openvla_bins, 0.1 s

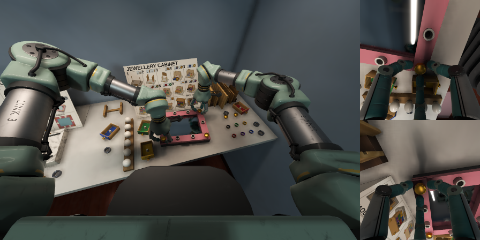R 120 -63 726, 0 64 77, -54 65 -54, 35, tips 0 -25 147, 22 13 147, -22 13 147. L -84 89 599, 0 64 77, 75 51 -43, 34, tips 0 26 147, 22 -12 146, -21 -12 146. Base. Head 0 50. Camera 1378, 0 -64 -77

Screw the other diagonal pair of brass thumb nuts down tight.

128 128 128 127 102 96 63 128 128 128 128 128 128 128 128 128 128 128 127 128 105 100 63 128 128 128 128 128 128 128 128 128 128 128 128 128 128
